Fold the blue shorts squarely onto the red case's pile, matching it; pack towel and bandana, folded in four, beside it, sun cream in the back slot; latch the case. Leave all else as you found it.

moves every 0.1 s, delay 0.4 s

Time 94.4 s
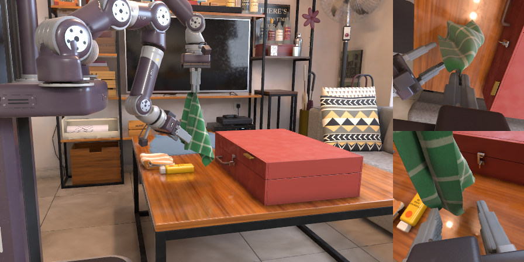C510 R487555537557558559572500430050e464455516 L498514546501600500597499523002e444413548

hold
hold
hold
hold
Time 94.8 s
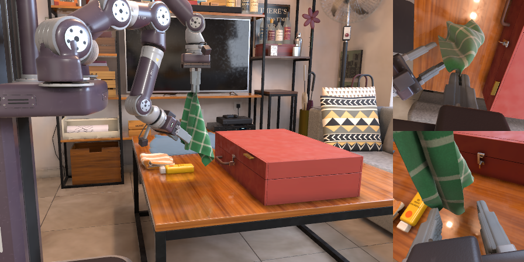C510 R487555537557558559572500430050e464455516 L498514546501600500597499523002e444413548

hold
hold
hold
R500499500500500500497 L500499499500501500500
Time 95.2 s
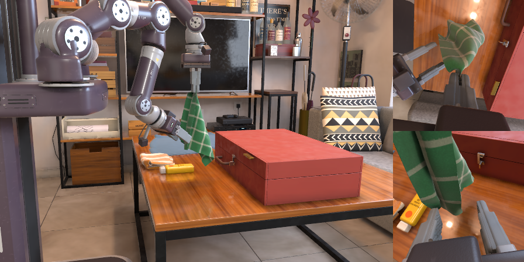C510 R487555537557558559572500430050e464455516 L498514546501600500597499523002e444413548

R500499501500498500497 L500499499500507500500
R500499502500495500500 L500500498500514500500
R500499502500494500500 L500500497500517500500
R500499501500495500496 L500499497500518500500
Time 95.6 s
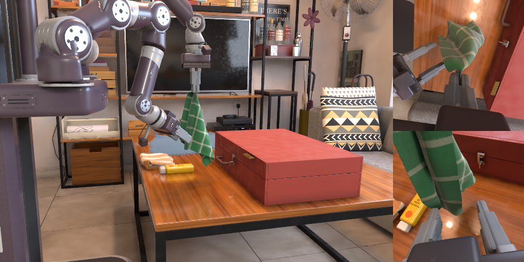C510 R487555537557558559572500430048e464455516 L498514546500600500597499522002e444413548

R499499502500495500500 L500499497500518500500
R500499502500494500500 L500499497500518500500
R500499502500494500500 L500499498500518500500
R500499502501494500496 L501499498500518500500
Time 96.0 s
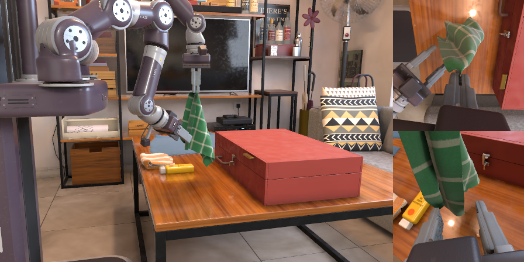C510 R488555538553558562576500435043e466455514 L498514546500600500600500502002e444413548

R500499502501494500500 L501499497500517500500
R500500502500495500500 L500499497500517500500
R499500502500495500500 L500499498500518500500
R499499502500494500495 L500499498500518500500
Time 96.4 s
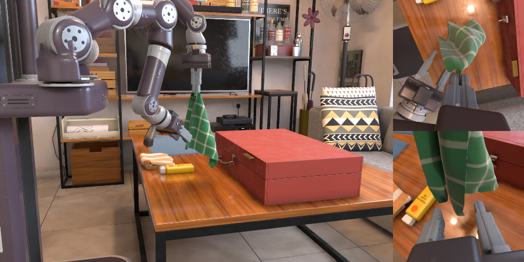C510 R488555539547558567581500442039e469454511 L499514545501600500597500474002e444413548

R500499502500494500500 L500499497500518500500
R500499501500495500500 L501499497500516500500
R500499500500497500500 L500499499500510500500
hold
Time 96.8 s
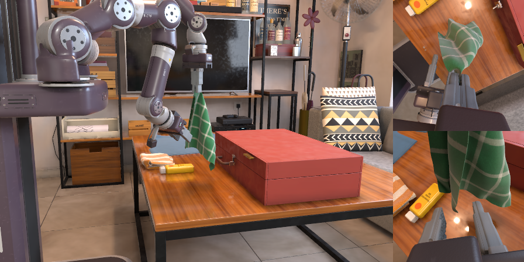C510 R488555540542557571586500449034e472455509 L499514544500600500586500449002e445414547

hold
R499499500
hold
R499499500
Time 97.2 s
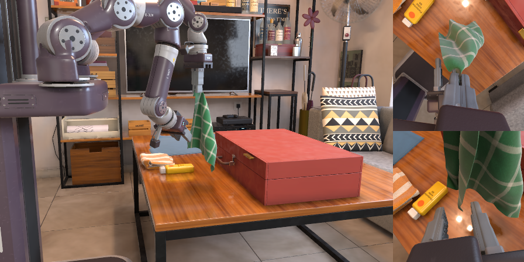C510 R488555541537557573589500454034e474454506 L500514543500600500574500433002e445414547

hold
hold
hold
hold
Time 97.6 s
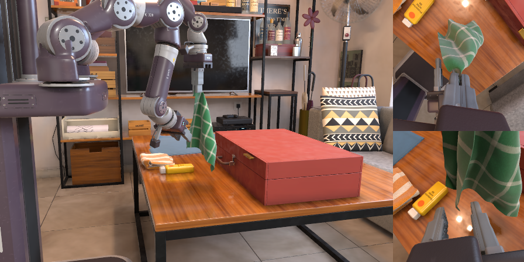C510 R488555541537557573589500454034e474454506 L499514543500600500575500433002e445414547

hold
hold
hold
hold
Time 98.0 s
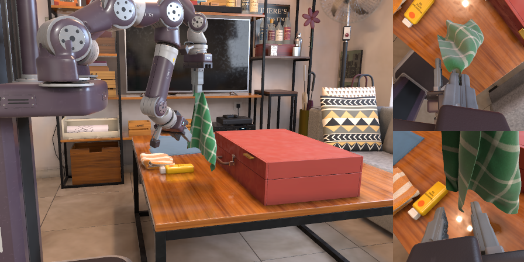C510 R488555541537557573589500454034e474454506 L499514543500600500575500433002e445414547

hold
hold
hold
hold
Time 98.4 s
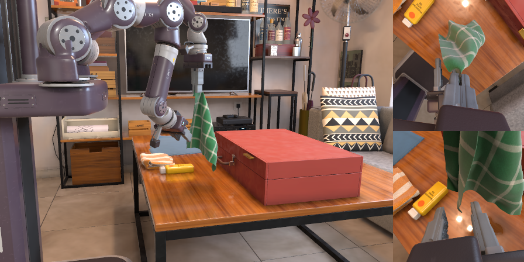C510 R488555541537557573589500454034e474454506 L499514543500600500575500433002e445414547

hold
hold
hold
hold
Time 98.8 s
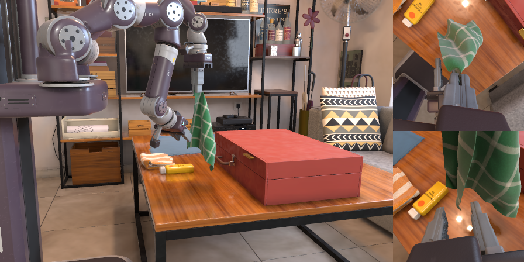C510 R488555541537557573589500454034e474454506 L499514543500600500575500433002e445414547

hold
hold
hold
R502503506
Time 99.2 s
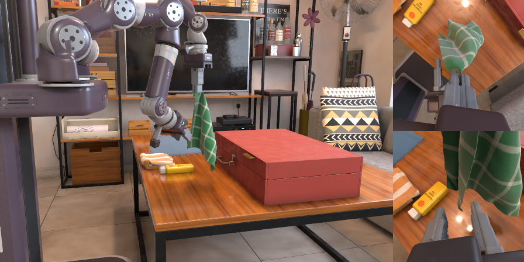C510 R488555541537557573589500454034e474454506 L499514543500600500575500433002e445414547

R505507513
R505508515
R505508515500500500497
R505508515500500500497
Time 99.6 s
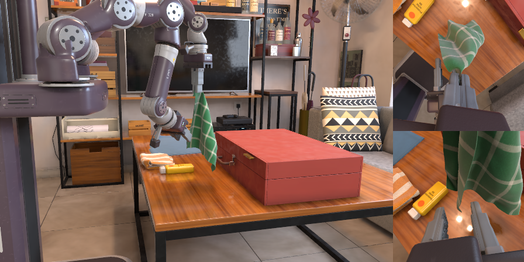C510 R488555541537557573589500454034e474454506 L499514543500600500575500433002e445414547

R505507513
R503504508
hold
hold
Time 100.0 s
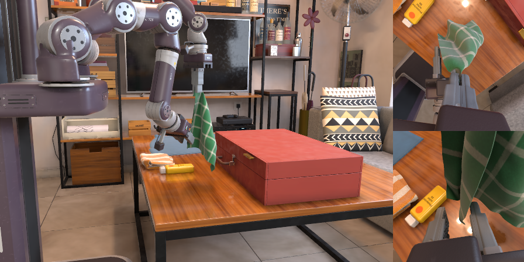C510 R491559548537557573589500455031e473457509 L499514543500600500575500433002e445414547

R499499499500500500485
hold
R499499499500500500492
R499499499500500500492
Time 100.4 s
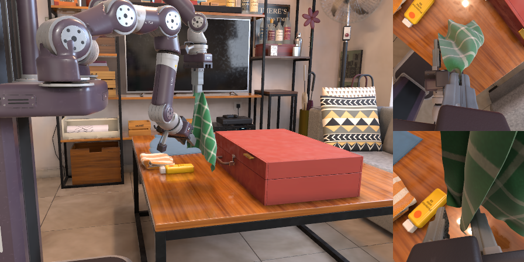C510 R492561551537557573589500454031e472459511 L499514543500600500575500433002e445414547

R500499500500500500495
R500499500
hold
hold
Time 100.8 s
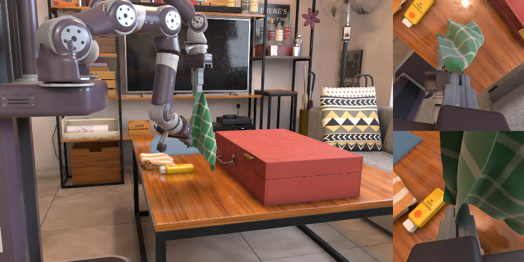C510 R492561551537557573589500454006e472459511 L499514543500600500575500433002e445414547

hold
hold
hold
hold
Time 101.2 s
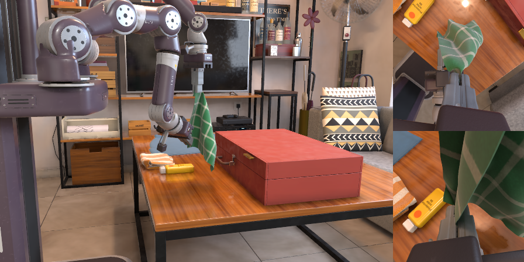C510 R493561551537558573589500454006e472459511 L499514543500600500575500433002e445414547

hold
hold
hold
hold
hold
R499499499
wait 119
R500496488498505501500 L498502500500499500500
R500492477496510503500 L496505502500497500500
R500490473495511503500 L495506503500496500500
R500491473495511503500 L495506503500496499500
R500491474495512503500 L495506502500496499500
R499491474495512503500 L495506502500496500500
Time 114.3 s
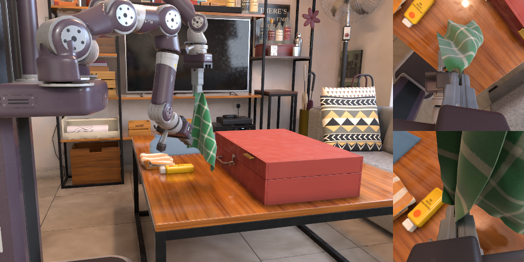C510 R493560549539559571588500452006e472458511 L499515543500600500575500434002e445414547

R499491473495512503500 L495506503500496500500
R500490474495512504500 L495506503500496500500
R502490478493509507500 L495506501498496500500
R504490483490506511500 L494506501496495499500
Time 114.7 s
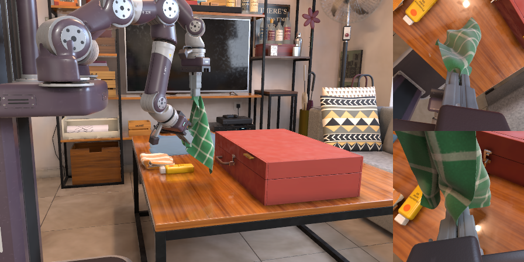C510 R492556538547565560578501438006e470450509 L498518545501600500579499439002e445414548

R504489484489505514500 L494506501495495499500
R504488485489504514500 L494505501494495499500
R504488485489504514500 L495505501494495499500
R503488485489504514500 L495506501494495499500
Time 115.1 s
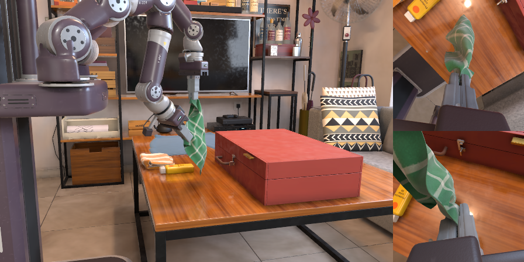C510 R492552527550573546568500426006e468442505 L496521546500600499583499444002e446415548

R503487485489504514500 L494506501494495499500
R504487484489504513500 L494505501494496499500
R506489483489504510500 L496504500495496499500
R503491488492503509500 L496503500497497500500
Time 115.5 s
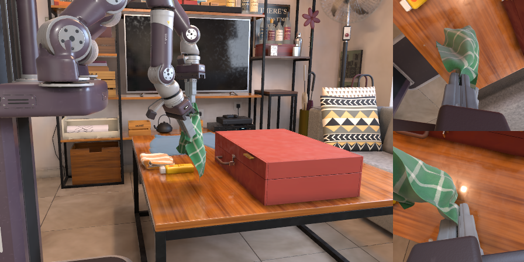C510 R494548520535588531563502422006e466429497 L494524547502600490587493451002e446415551

R501492493495503509500 L496503500497497500500
R501491492494503510500 L496503501496497499500
R502489487491503512500 L496504501495496499500
R502489487491499510500 L496504501495495499500
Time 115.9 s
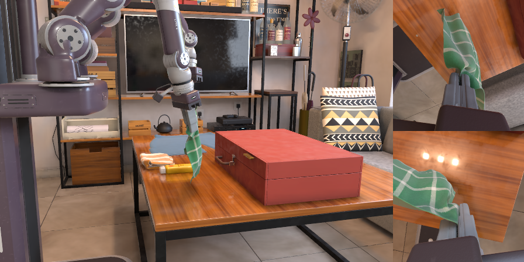C510 R496543513520597514558500418006e464422492 L492526547504598482590488458002e447416554

R500493493493491506500 L496503501497496500500
R499496498495485502500 L497502500498498500500
R499497499496484501500 L498501500498498500500
R499497499496484502500 L498501500497497500500
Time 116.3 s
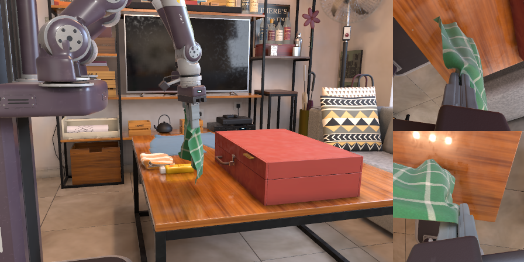C510 R496539509504600504554501416006e465421489 L490528548506597476592486463002e447416557

R499497499496484502500 L498501500497497500500
R500497499497484501500 L498501500498498500500
R500497499497484501500 L498501500498498500500
R499497498496483501500 L498501499497497500500
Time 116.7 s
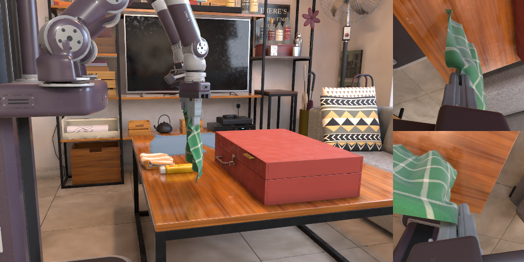C510 R497537508499600495569498428006e465422490 L489530548507596472593484468002e447417558

R499497499496483502500 L498501499497497500500
R499497499496484502500 L497501500497498500500
R500497499496484501500 L498501500498498500500
R499496499497484501500 L498501499498498501500
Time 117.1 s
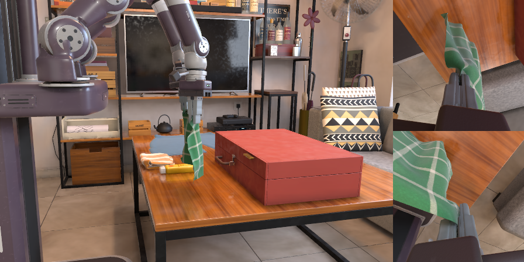C510 R497536507498599490585496447006e465422491 L489531548508595469594483472002e448418560

R499496499497483502500 L498501499497498501500
R500497499496483502500 L498501500497497500500
R500497499496484501500 L498501500498497500500
R500497499497484501500 L498501500498498500500
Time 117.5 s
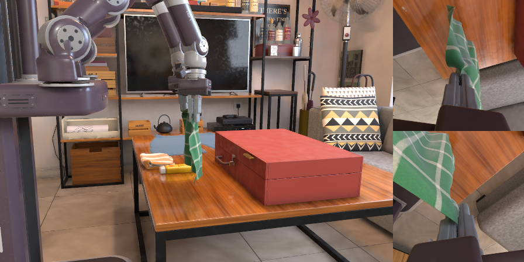C510 R497535507499599483595496470006e464423493 L488531548509593465595482476002e448418561

R499497499497484501500 L498501499497498500500
R499497499497487501500 L498500499498498500500
hold
R500499500
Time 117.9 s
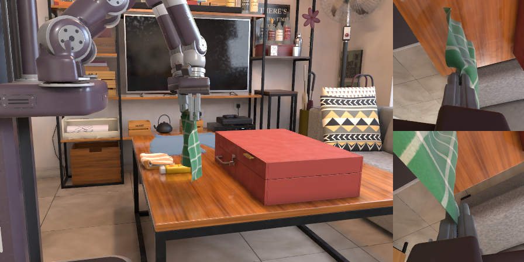C510 R497534507501597478600498496006e463423495 L488532548509592462596482480002e449419563

R500499500500500500500
hold
hold
hold
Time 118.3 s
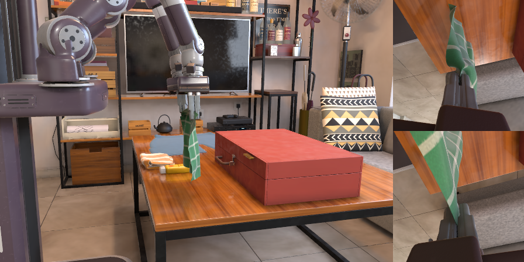C510 R497533507504597474599500514006e462422496 L487533548510591459597482483002e449420564

hold
hold
hold
hold
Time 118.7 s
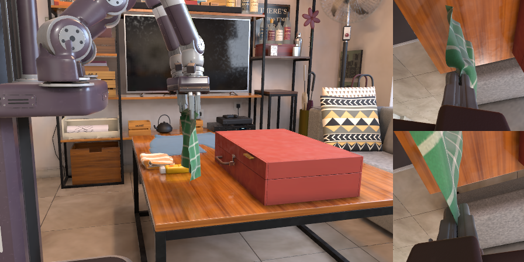C510 R497533507503597474599500514006e462422496 L487533548510591459597482483002e449420564

hold
hold
hold
hold
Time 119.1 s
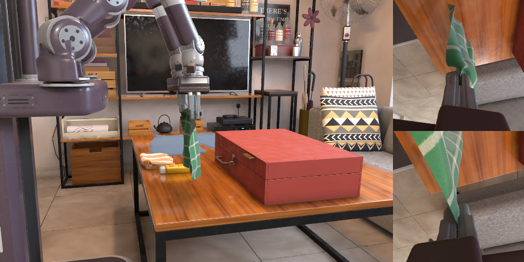C510 R497533507503597474599500514006e462422496 L487533548510591459597482483002e449420564

hold
hold
hold
hold
hold
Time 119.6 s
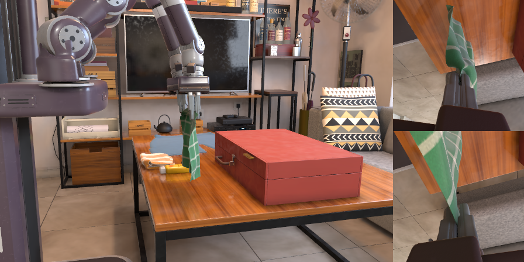C510 R497533507503597474599500514006e462422496 L487533548510591459597482483002e449420564

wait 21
R489502493 L489501494
R479504486 L478503489
R474504484 L474503486
R474505484 L474503485
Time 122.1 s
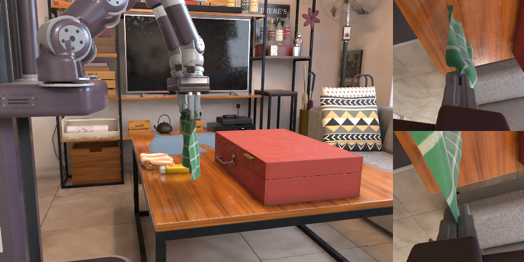C510 R497533507503597474599500514006e462422496 L487533548510591459597482483002e449420564

R476505484 L475504486
R476505484 L476504487499500500500
R475505484 L475504487
R476505485 L475504487
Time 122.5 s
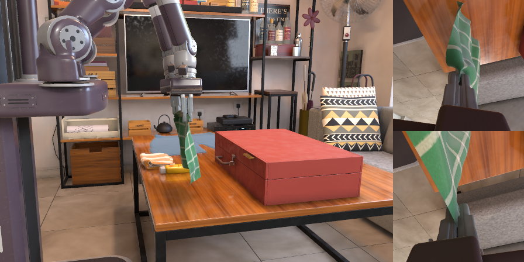C510 R488535502504597474599499514006e459419494 L478534544510591460597482483002e447418561

R479509489 L479509491
R483514494 L484514495
R486517496 L486516497
R488516497 L487516497
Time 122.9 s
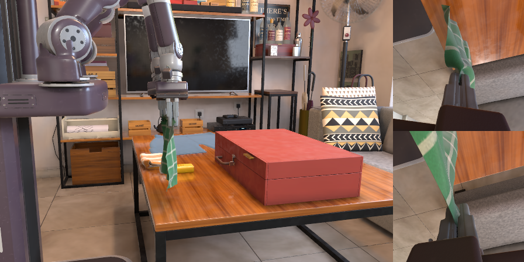C510 R479537496504597474599500514006e457418494 L469536539510591459597481483002e445417560

R494514498 L494514498
R502513500 L501512500
R506512501 L506512502
R507512501 L508512502
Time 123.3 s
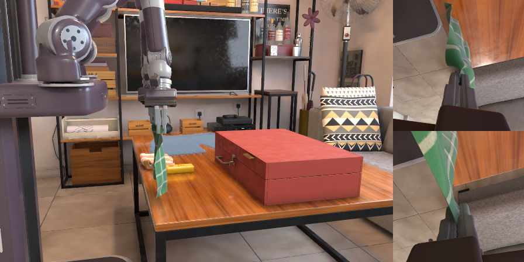C510 R471543493504596474599500514006e457420497 L461542536510590458597482483002e446421559

R510512502 L511512503
R515512504 L514513504
R517513504 L516513504
R518513504 L517513504
